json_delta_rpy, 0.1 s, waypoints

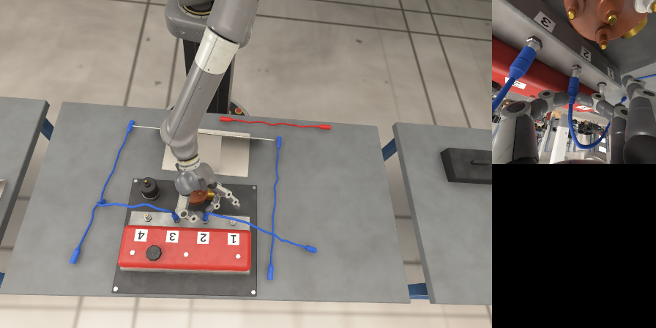R 712 175 144, 50 36 -79, -70 71 -12, 10, tips 0 -20 159, 30 94 177, 0 13 161, -30 95 177. Base. Camera 955 244 1055, -43 2 -90, -18 98 11

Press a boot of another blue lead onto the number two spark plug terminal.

{"arm": {"position": {"x": -1.6, "y": -2.3, "z": -12.0}, "rotation": {"roll": -0.1, "pitch": 0.0, "yaw": 0.1}, "grip": 0.00, "thumb": {"thumb_x": 0.0, "thumb_y": 19.5, "thumb_z": -13.8}, "index": {"index_x": 0.0, "index_y": -0.7, "index_z": 0.1}, "middle": {"middle_x": 0.0, "middle_y": -29.9, "middle_z": -22.6}, "ring": {"ring_x": 0.0, "ring_y": -0.6, "ring_z": 0.1}}, "base": {"forward": 1.0, "left": 0.0, "turn_left": 0.0}}
